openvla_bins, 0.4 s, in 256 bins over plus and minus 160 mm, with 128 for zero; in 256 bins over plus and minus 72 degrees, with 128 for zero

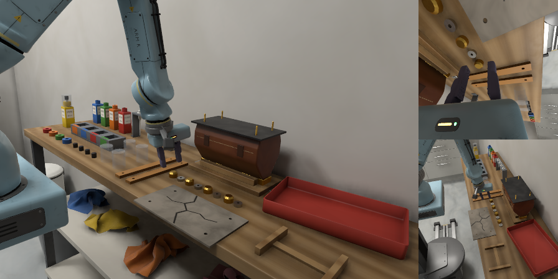R -117 59 778, 9 92 38, -83 28 -49, 35. Base. Camera 350, 5 -96 -28

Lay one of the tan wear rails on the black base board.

117 119 152 121 198 165 122 128 128 128
